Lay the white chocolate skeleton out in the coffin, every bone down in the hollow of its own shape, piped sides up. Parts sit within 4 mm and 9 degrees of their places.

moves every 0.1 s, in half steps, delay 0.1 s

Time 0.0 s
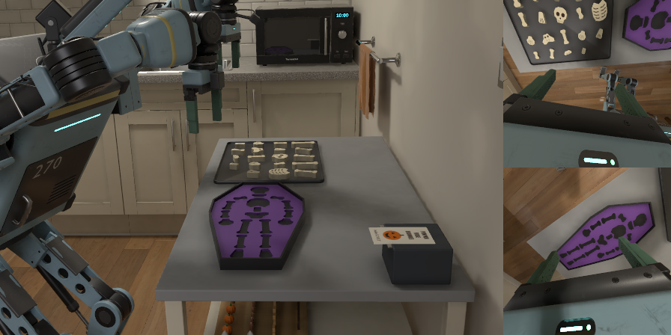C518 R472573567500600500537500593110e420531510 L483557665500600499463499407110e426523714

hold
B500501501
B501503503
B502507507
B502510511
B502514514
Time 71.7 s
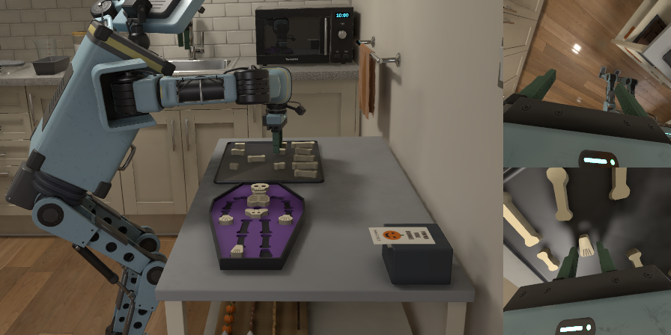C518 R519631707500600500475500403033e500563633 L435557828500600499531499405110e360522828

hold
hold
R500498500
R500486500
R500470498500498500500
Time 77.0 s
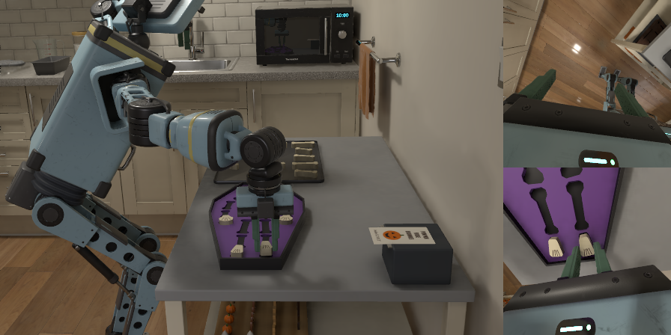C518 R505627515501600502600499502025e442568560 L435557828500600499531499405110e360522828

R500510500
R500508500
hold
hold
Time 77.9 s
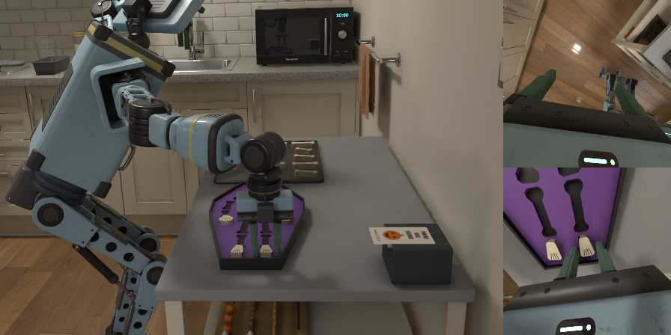C518 R505629515501600501600499501030e442569560 L435557828500600499531499405110e360522828

R500492500
R500480500
R501466510500504500500
R502456528500510500500
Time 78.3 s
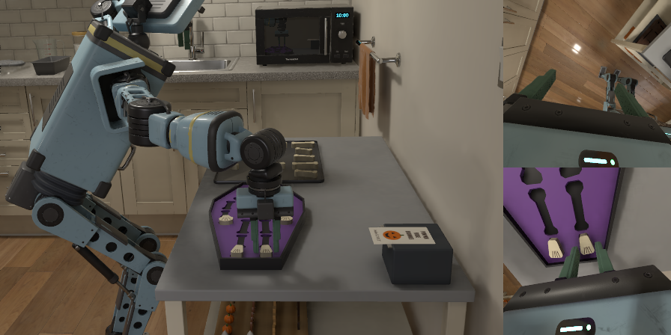C518 R505626516501600501600499501030e442568560 L435557828500600499531499405110e360522828

R505460554500518500500e466508492
R507474581500522500500e460514492
R510486599500524500500e462514492
R512496607500524500500e472508494
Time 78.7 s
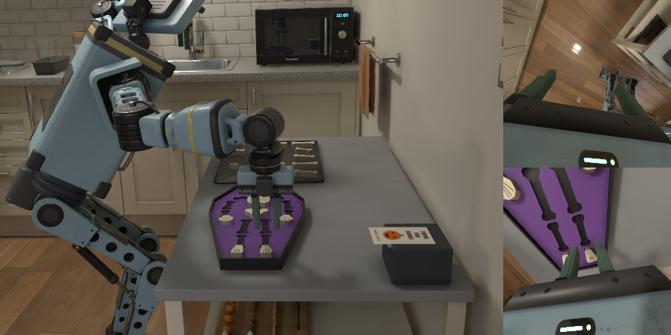C518 R506618532501600501599499485030e433570558 L435557827500600500531499405110e360522828

R510500609500524500500e482508497
R512500609502524500500
R510502609502526500500
R512502609502526500500
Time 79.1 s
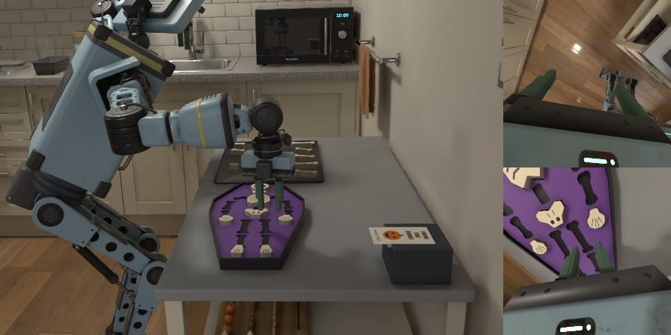C518 R508618552501600500595499470030e430571558 L435557828500600499531499405110e360522828

R512500609502524500500
R512500609502524502500
R512502609502524502500
R512502609500524500500
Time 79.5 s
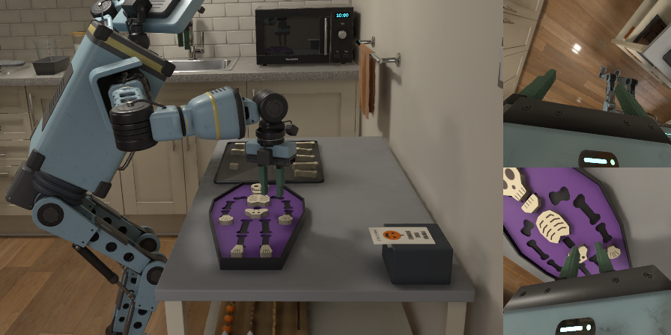C518 R511618579501600500587500451030e435569559 L435557828500600499531499405110e360522828

R510500609500526500500
R510500609502526500500
R512500607502524500500
R512500609500524500500
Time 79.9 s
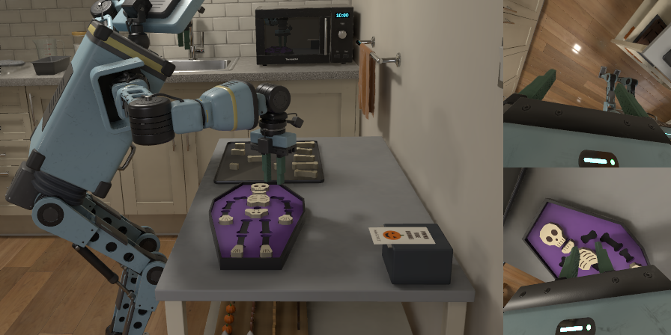C518 R513619602501600500577500436030e446567562 L435557828500600500531499405110e360522828

R510500609500524500500
R510500607502524500500e568484534 Le502500500
R512500607502526500500e570480540
R512498607500526500500e573480548
